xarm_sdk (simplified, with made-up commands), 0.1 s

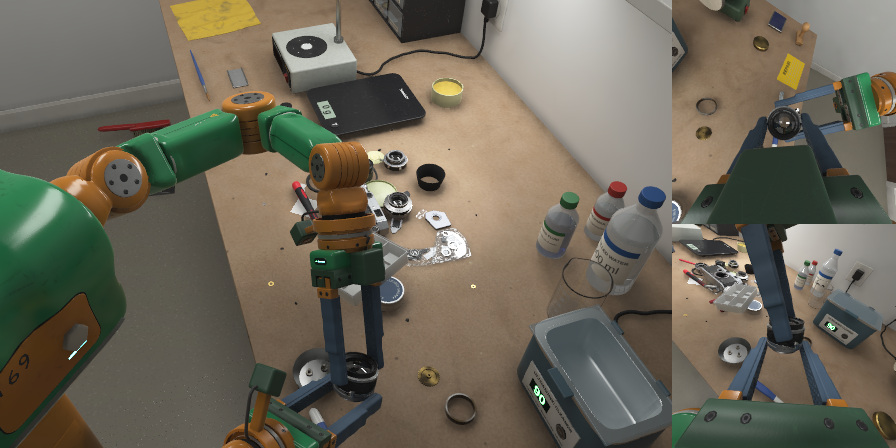R 393 161 138, 21 85 -48, 97 -15 17, 47. L 391 181 167, 39 -56 -73, -38 -82 42, 49. Camera 526 -137 783, -31 60 -74, 89 45 0
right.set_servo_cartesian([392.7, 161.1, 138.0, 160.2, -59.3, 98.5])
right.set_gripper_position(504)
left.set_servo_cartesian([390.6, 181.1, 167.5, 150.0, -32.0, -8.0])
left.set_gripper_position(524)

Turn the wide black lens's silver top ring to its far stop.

right.set_servo_cartesian([392.7, 161.3, 138.6, 160.4, -59.3, 98.4])
right.set_gripper_position(748)
left.set_servo_cartesian([390.6, 180.3, 167.2, 150.1, -32.0, -8.0])
left.set_gripper_position(460)
